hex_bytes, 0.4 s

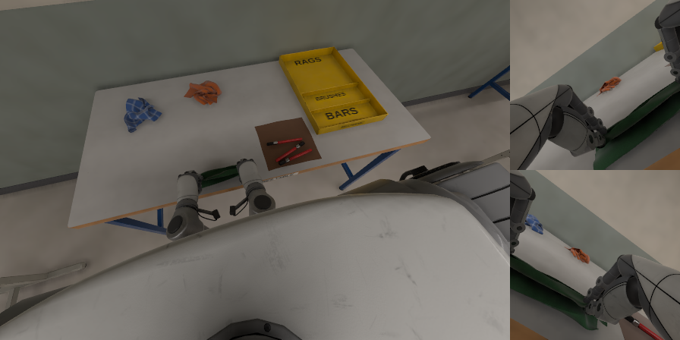R -51 618 303, -16 85 50, -21 -53 82, 0, tips 17 43 135, 27 53 135, 6 53 135, -11 47 60. L -223 619 260, -9 85 52, 21 53 -82, 0, tips 17 -42 135, 27 -53 135, 6 -50 134, -11 -47 60. Base. Camera 1463, 0 90 44, 100 0 0

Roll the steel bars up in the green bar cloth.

80F7D68087F68037FFFFF8008008008008008008008008008008008008098237FF8017F9808FFF800800800800800800800800800800800800800800800
